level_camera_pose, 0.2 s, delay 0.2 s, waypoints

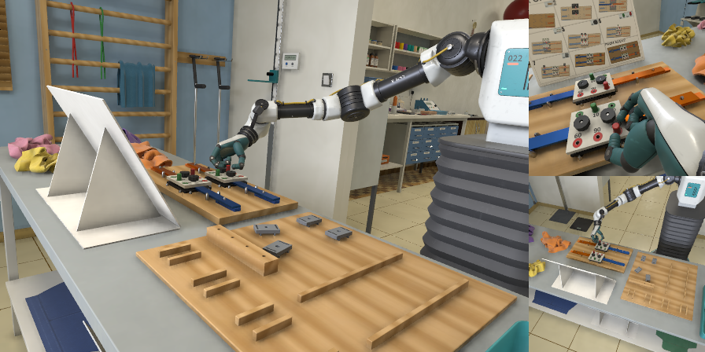R -90 269 1125, 10 70 -71, -99 -2 -16, 10, tips 17 29 106, 18 65 108, 7 43 71, -10 41 62, -22 40 57. Base. Camera 315, 2 24 97, 100 -7 0
R477567531510570429401498484010t500500500i500500500m500500500r500500500l500500500 B500500500

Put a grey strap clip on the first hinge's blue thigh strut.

R477565531510570429401499484011i500499500m500500502r500500503l500500503
